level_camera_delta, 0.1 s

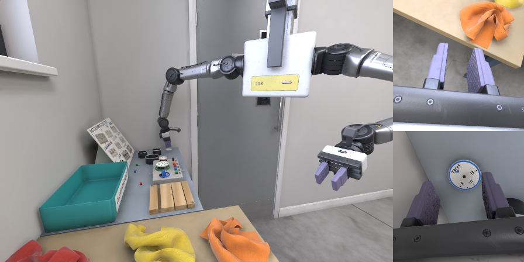R -216 385 1285, 15 97 19, 14 17 -98, 58. L 349 237 437, -75 50 -43, -50 0 87, 29. Base. Camera 1292, 0 22 98, 100 1 0

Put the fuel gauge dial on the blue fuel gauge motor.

R500499501492453489500 B500500500
